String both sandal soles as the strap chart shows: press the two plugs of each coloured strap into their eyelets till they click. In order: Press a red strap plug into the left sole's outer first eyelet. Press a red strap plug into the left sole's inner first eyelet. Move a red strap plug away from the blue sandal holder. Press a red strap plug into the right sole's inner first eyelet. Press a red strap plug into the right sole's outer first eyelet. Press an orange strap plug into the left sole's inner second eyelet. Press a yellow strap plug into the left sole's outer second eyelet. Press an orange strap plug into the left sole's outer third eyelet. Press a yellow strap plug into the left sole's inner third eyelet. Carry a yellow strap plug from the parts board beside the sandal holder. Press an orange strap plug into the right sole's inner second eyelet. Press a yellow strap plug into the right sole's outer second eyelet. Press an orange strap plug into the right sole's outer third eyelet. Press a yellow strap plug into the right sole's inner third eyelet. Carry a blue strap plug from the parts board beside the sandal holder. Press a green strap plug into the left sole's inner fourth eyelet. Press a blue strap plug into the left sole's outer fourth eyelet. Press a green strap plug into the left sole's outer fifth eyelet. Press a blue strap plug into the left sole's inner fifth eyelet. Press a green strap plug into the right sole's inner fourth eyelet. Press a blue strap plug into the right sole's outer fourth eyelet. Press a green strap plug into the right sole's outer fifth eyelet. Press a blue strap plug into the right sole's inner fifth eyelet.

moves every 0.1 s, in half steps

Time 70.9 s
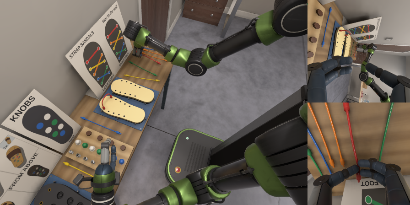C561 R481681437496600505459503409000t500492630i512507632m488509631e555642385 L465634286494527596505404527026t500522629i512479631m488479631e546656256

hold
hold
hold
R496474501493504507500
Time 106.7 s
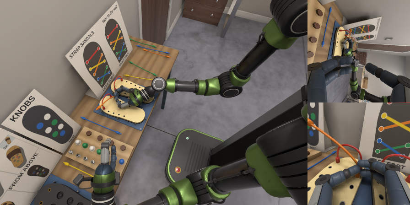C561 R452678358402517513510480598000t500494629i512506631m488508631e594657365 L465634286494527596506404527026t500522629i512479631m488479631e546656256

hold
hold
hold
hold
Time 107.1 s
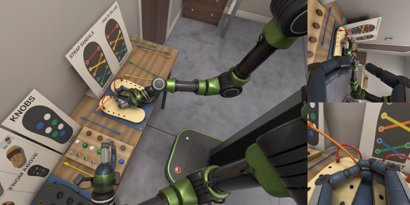C561 R452678358402517513510480598000t500494629i512506631m488508631e594657365 L465634286494527596506404527026t500522629i512479631m488479631e546656256

hold
hold
hold
hold
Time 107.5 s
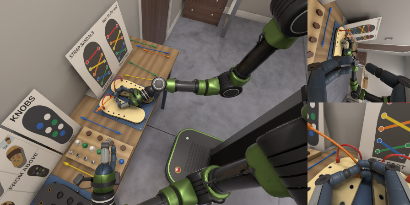C561 R452678358402517513510480598000t500494629i512506631m488508631e594657365 L465634286494527596506404527026t500522629i512479631m488479631e546656256

hold
hold
hold
hold
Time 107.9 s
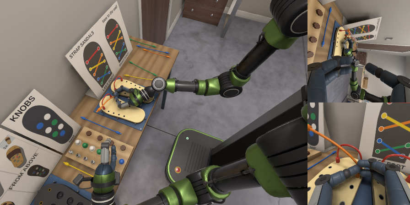C561 R452678358402517513510480598000t500494629i512505631m488508631e594657365 L465634286494527596506404527026t500522629i512479631m488479631e546656256

hold
hold
hold
hold
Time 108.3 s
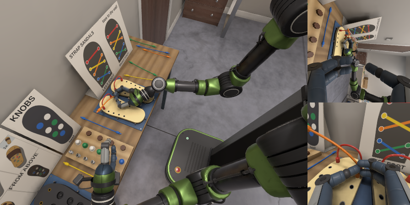C561 R452678358402517513510480598000t500494629i512505631m488508631e594657365 L465634286494527596506404527026t500522629i512479631m488479631e546656256

hold
hold
hold
hold
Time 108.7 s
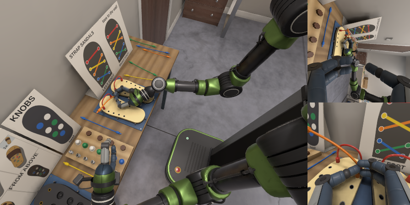C561 R452678358402517513510480598000t500494629i512505631m488508631e594657365 L465634286494527596506404527026t500522629i512479631m488479631e546656256

hold
R506504498 Lt500496500i500504500m500504500
R506496498t500502497i500498498m500497497 Lt500498499i500502499m500502499
R506494498t500491499i500508499m500506498 Lt500492496i500506497m500506497
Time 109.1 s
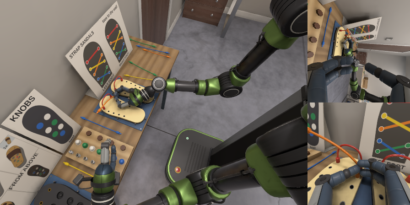C561 R452678358402517513509481598000t500494629i512506631m488508631e594657365 L465634286494527596505404527022t500520629i512481631m488481630e546656256

R507496500t500484500i500515500m500511499 Lt500498499i500501499m500501499
R512496499t500484501i500516500m500513500 Lt500493497i500505498m500505498
R516494499 Lt500501503i500500502m500501502
R527494497i500505500m500505500 Lt500498500i500502500m500501500
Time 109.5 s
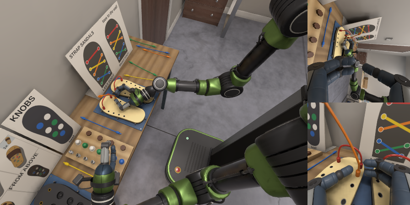C561 R453677357402518513509481598025t500478629i512520630m488520631e596657365 L465634286494527596505404527013t500515627i512484629m488484629e546656256

R538492496t500499500i500501500m500501500 L503500505t500503503i500498502m500498502
R552486494 L506510527501492497500i500499501m500499501
R561476497504500502500 L510522558501482494500t500502501i500499501
R567462517524494508500 L514536599502470489500
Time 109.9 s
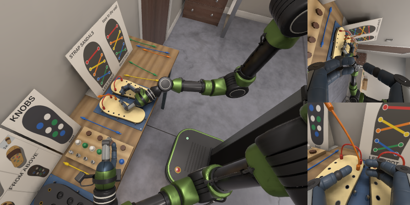C561 R461675356402518513509480598027t500477629i512521630m488521630e603658365 L465635290491526596503404527017t500518630i512483631m488483630e550657258

R567450542551490514500 L515544630501462487500
R555448564570484518500 L517550647500456483500
R541454576580482518500 L520554648498454479500
R530460581583480519500 L523554639495454479500
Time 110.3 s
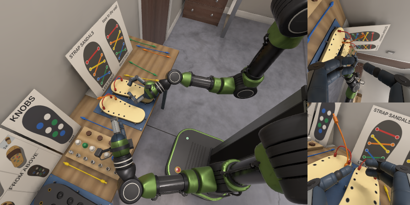C561 R470668363401507510506454589027t500477629i512521630m488521630e612657364 L466642310474527593490404526017t500518629i512483631m488483631e570657263

R526464581584478518500 L526554627491458480500
R526466581583478516500 L531552617489460483500
R528466580583476516500 L534548607487464485500
R533466581582476515500 L537542601487464487500
